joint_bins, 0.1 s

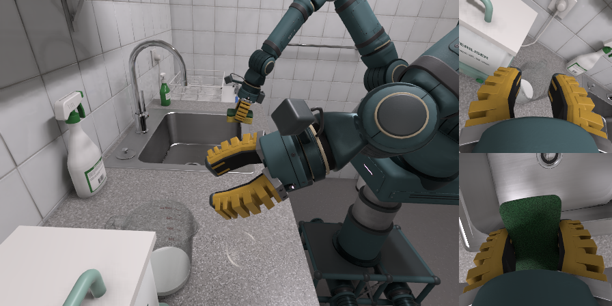R joints -13 35 -8 111 134 -23 45, 576 -139 1037, 32 -1 -95, -1 -100 0, 48. L joints 33 18 1 104 108 20 63, 620 471 1190, 89 1 -45, 19 -91 36, 36. Torso joints 191. Camera 613 709 1376, -1 -86 -52, -100 -2 4

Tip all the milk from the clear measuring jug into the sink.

135 124 126 130 126 132 126 131 120 133 125 122 137 111 127 102 128
